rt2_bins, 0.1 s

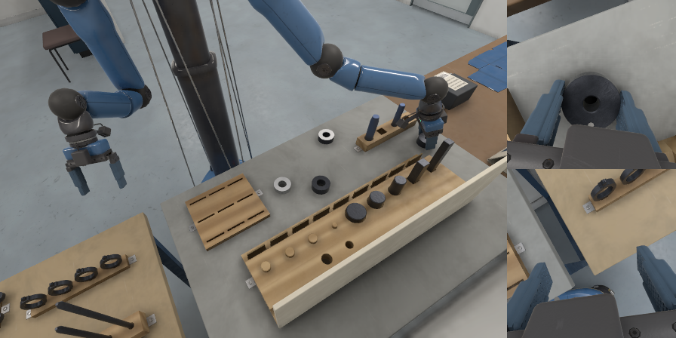R 416 -261 205, 50 0 -87, 0 -100 0, 94. L 319 773 18, 5 29 -96, 99 -17 0, 57. Base. Camera 886 148 760, -62 0 -79, 15 98 -11

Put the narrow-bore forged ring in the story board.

0 128 128 128 128 128 128 0 129 127 136 128 128 128 128 128 128 128
